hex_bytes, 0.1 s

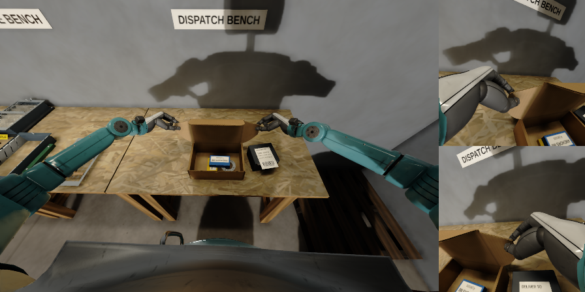R 167 448 464, -82 57 10, 10 -2 99, 0, tips 16 41 122, 17 53 123, 6 44 64. L -182 451 471, 82 57 4, 5 1 -100, 0, tips 15 -41 123, 17 -55 124, 6 -43 72. Base. Head 2 51. Camera 643, 0 78 63, 100 0 0

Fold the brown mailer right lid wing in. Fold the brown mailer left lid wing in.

800800800800800800FFF800800800800800800800800800800800800800800800FFF80978E7DA8198777D18017FF7E6800800800800800
